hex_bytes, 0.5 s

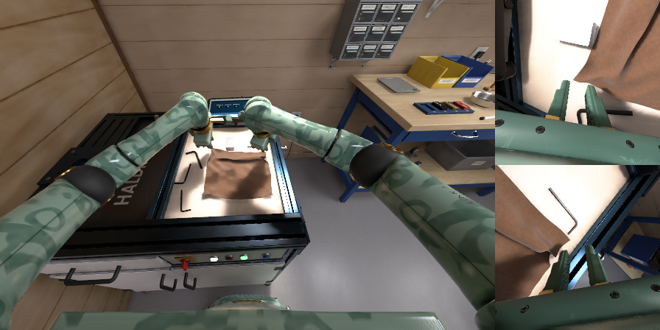R 76 425 478, 22 88 42, 43 -47 77, 24. L -146 427 493, 1 91 41, -3 41 -91, 24. Base. Head 0 49. Camera 1387, 0 75 66, 100 0 0

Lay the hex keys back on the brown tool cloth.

83881E86190077EB4BCF975986B81E6F08A5AF0C86800800800800800
